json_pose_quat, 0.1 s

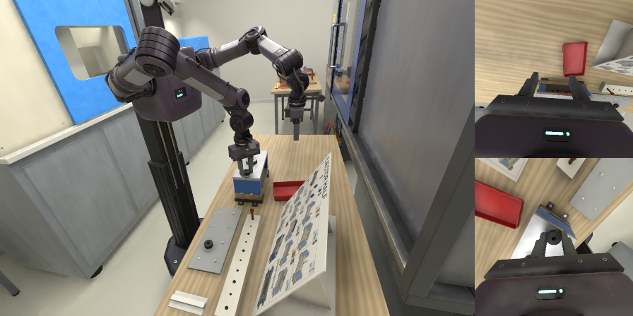R 446 -93 146, -1 0 -100, -61 -79 1, 29. L 589 104 238, 0 0 -100, 25 -97 0, 62. Base. Camera 806 -739 624, -45 75 -49, 88 47 -10
{"right": {"position": [0.446, -0.093, 0.146], "rotation": [0.002, 0.946, -0.324, -0.002], "gripper": 0.029}, "left": {"position": [0.589, 0.104, 0.238], "rotation": [0.000, 0.992, 0.124, 0.002], "gripper": 0.062}, "base": [0.000, 0.000, 0.000]}

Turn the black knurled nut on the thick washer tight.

{"right": {"rotation": [0.003, 0.871, -0.491, 0.001], "gripper": 0.023}, "left": {"position": [0.589, 0.105, 0.238]}}
